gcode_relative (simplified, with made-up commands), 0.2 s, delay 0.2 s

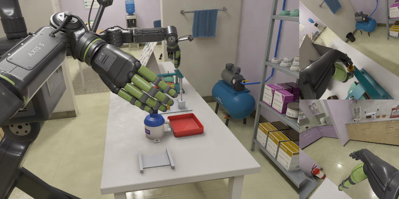R 418 -344 328, 73 18 -66, 24 -97 0, 96, tips 15 -12 123, 21 106 124, 4 106 125, -13 107 122, -28 104 102. L 654 482 134, 0 1 -100, -34 -94 -1, 19, tips 15 -30 124, 24 -64 125, 6 -64 125, -10 -43 56, -22 -42 51. Base. Camera 355 -784 497, 9 91 -41, 99 -13 -6

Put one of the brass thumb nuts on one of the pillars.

T2 G91 G1 X-0.1 Y0.1 Z-4.7 A0.0 B0.0 C0.0 S4.0
T2 M100 (thumb) 0.9 -0.1 0.3
